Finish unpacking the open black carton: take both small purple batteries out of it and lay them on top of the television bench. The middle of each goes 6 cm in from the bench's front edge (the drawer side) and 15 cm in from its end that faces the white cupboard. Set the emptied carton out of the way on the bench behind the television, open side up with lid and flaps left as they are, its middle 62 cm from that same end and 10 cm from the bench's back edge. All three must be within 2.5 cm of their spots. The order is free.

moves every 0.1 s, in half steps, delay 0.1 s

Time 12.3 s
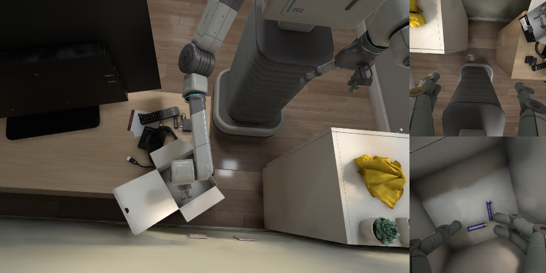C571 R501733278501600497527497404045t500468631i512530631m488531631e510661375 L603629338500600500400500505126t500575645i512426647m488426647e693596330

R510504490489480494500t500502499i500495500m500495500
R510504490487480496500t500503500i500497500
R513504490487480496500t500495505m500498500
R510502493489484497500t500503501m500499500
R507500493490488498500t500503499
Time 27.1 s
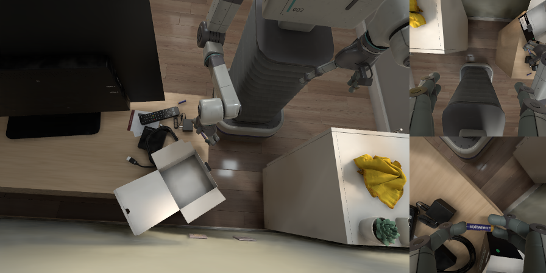C571 R518722332500600499571499429035t500475629i512523630m488530631e523679430 L603629337500600501400500505126t500575645i512426647m488426647e693596330

R448518595500484503500e480476597
R444514594499480504500
R439514593497476506500
R439518590497476503500
R441530577497476503500
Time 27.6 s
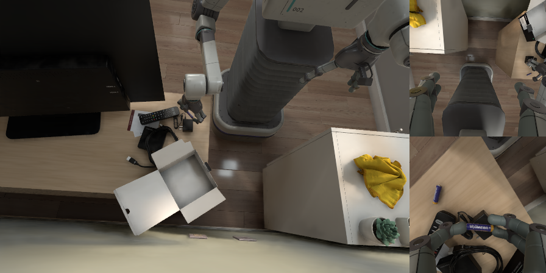C571 R504728357497600497582500442035t500475629i512523630m488530631e517670456 L603629338500600501400500505126t500575645i512426647m488426647e693596330

R447542566499478504500
R464542541500486503500
R480538520e501496507
R490532507500498500500e506504497
R499524501499498501500t500503499m500494498
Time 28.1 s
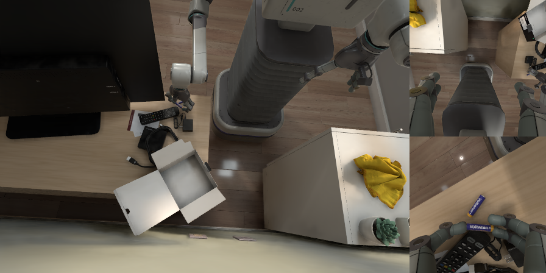C571 R493738369497600495589501454035t500475629i512523630m488530631e515664464 L603629337500600501400500505126t500575645i512426647m488426647e693596330

Rt500501500m500498500
Rt500499500i500501500m500501500
R501498501t500499500i500502500m500501500
Rt500498500i500503500m500502500
Rt500498500i500503500m500502502
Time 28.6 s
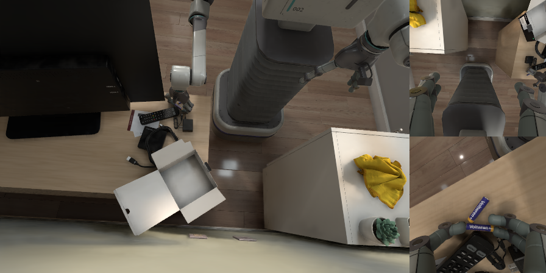C571 R493741368496600495589501454038t500473630i512524630m488531631e515664464 L603629338500600500400500505126t500575645i512426647m488426647e693596330

R501498501t500498500
Rm500503502
hold
Rm500504502
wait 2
R501482501m500505503
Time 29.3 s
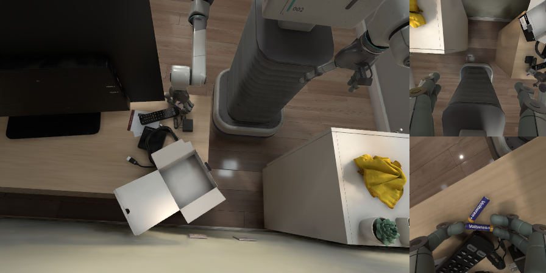C571 R493741369496600495589501454041t500471630i512527630m488531631e515664464 L603629338500600500400500505126t500575645i512426647m488426647e693596330

R501464501500502500500t500499500i500502500m500507505
R500452503500508506500t500497500i500504500m500502501
R499452504498514510500i500504501m500497497
R494464506498522516500m500495496
R491476506497528520500m500496497
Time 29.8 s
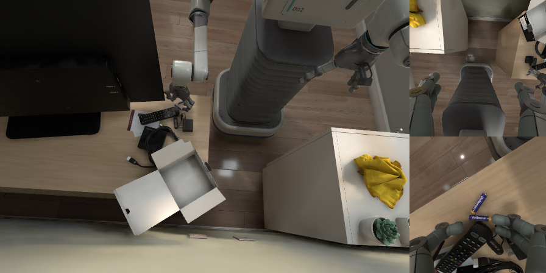C571 R492732369491599494585505448047t500468630i512530630m488534633e517664466 L603629338500600500400500505126t500575645i512426647m488426647e693596330

R490482504494532523500t500499500
R491482506491532523500
R491480506491530523500
R490480507491530523500
R490482507488530522500
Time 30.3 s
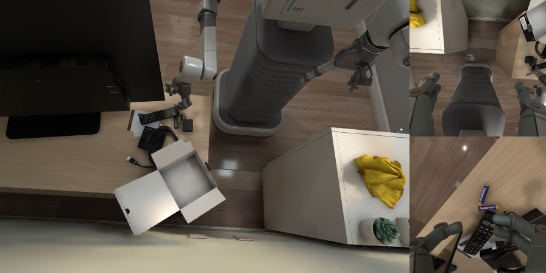C571 R489727370470595494565516425047t500468630i512531631m488532631e526666467 L603629338500600500400500505126t500575645i512426647m488426647e693596330

R490482507487530524500
R490482507486530522500
R491482506486528522500
R490482507483528522500
R490482507483526522500
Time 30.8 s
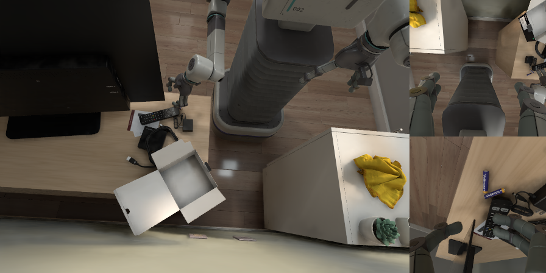C571 R485722372449586494538516409047t500467630i512531631m488532631e536667468 L603629338500600500400500505126t500575645i512426647m488426647e693596330

R486486505484524521500
R482488504483520520500
R477490503486516517500
R475492502488512514500
R469496502488512514500
